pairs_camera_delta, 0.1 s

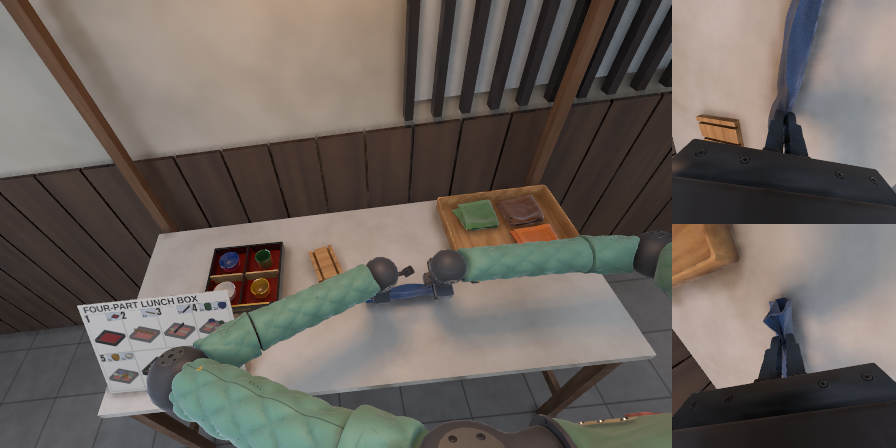R 300 189 1109, 8 39 92, 10 91 -40, 8. L 131 208 1114, 8 39 92, 10 91 -39, 4. Base. Camera 1878, -10 -66 -74

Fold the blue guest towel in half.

R: position x=+3 y=+18 z=-1 rotation rx=+1.7 ry=-0.2 rz=-0.1 grip=+1 | L: position x=+3 y=+18 z=-1 rotation rx=+1.7 ry=-0.2 rz=-0.1 grip=-4 | base forward=+0 left=+0 turn_left=+0.0
